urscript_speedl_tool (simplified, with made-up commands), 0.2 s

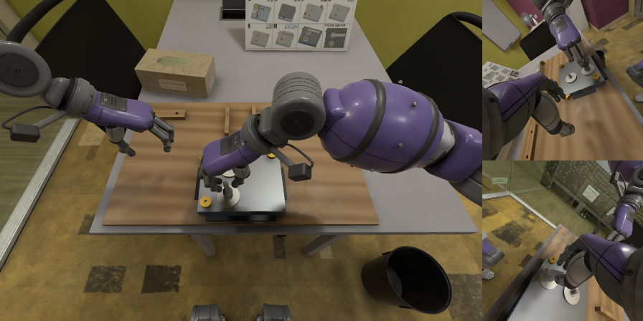R -30 398 193, 0 100 0, -100 0 -4, 18, tips 15 30 124, 24 63 125, 6 63 125, -10 40 66. L -200 375 268, 0 100 0, -97 0 -26, 59, tips 15 -10 125, 24 -84 125, 7 -84 125, -10 -40 66. Base. Head 0 58. Camera 1246, 0 85 53, 100 0 0

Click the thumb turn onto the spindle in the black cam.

right: speedl(in_tool([0.000, 0.000, 0.033, 0.00, 0.00, 0.00]), a=5)
right: rq_move(206)
right: set_thumb([0.000, 0.000, 0.000])
right: set_index([0.000, 0.000, 0.000])
right: set_middle([0.000, 0.000, 0.000])
right: set_ring([0.000, 0.000, 0.000])
left: speedl(in_tool([0.000, 0.000, 0.000, 0.00, 0.00, 0.00]), a=5)
left: rq_move(98)
left: set_thumb([0.000, 0.000, 0.000])
left: set_index([0.000, 0.000, 0.000])
left: set_middle([0.000, 0.000, 0.000])
left: set_ring([0.000, 0.000, 0.000])
set_base([0.000, 0.000, 0.00])
set_head([0.00, 0.00])
